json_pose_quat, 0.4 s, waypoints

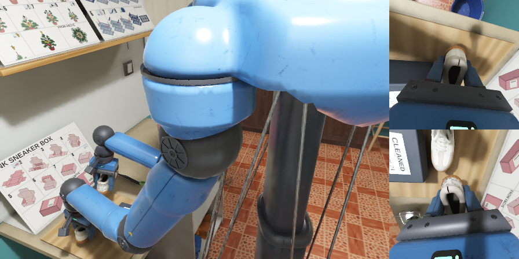R 487 -277 141, 17 0 -98, 98 -4 17, 46. L 515 -123 58, 12 -16 -98, 94 -30 17, 46. Base. Camera 64 540 807, 7 -89 -46, -100 -6 -3
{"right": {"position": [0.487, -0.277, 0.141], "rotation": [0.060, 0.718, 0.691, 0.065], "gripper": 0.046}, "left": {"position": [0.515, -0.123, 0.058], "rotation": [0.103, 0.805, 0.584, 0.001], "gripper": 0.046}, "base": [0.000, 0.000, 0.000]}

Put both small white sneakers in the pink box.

{"right": {"position": [0.486, -0.277, 0.142], "rotation": [0.061, 0.718, 0.691, 0.064], "gripper": 0.036}, "left": {"position": [0.509, -0.057, 0.123], "rotation": [0.157, 0.788, 0.594, 0.033], "gripper": 0.036}}
